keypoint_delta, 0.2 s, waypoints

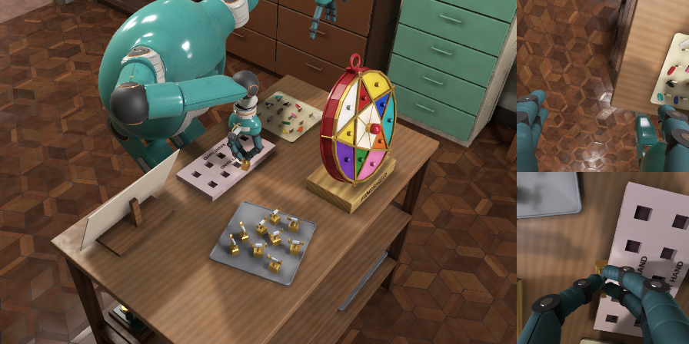R -19 994 1128, 1 100 -1, -91 1 41, 0, tips 0 -9 145, 12 8 146, -12 8 146. L 233 879 1672, 1 100 -1, -50 0 -87, 126, tips 0 75 145, 12 -74 147, -12 -74 147. Base. Camera 1090, 1 68 73, 100 -2 0

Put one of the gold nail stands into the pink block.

R497498549506500510494500497t500508496i500493497m500493497 L500500500
